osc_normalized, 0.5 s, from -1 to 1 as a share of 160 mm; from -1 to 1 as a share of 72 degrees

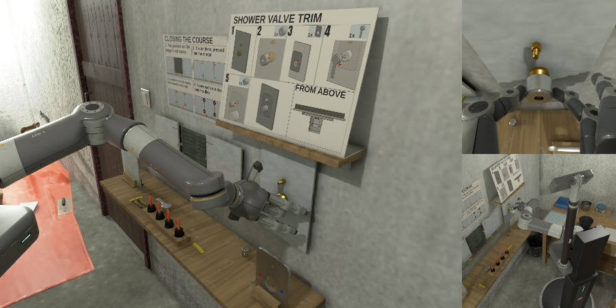R 770 287 275, 62 62 -49, 65 -75 -12, 40, tips 0 -33 175, 30 95 177, 0 31 178, -30 95 176. Base. Camera 665 -517 749, -2 93 -37, 100 2 0

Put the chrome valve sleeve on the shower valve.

[0.057, 0.052, -0.002, 0.000, 0.000, 0.000, 0.67, 0.000, 0.000, 0.000, 0.000, 0.000, 0.000, 0.000, 0.000, 0.000, 0.000, 0.000, 0.000, 0.000, 0.000, 0.000]
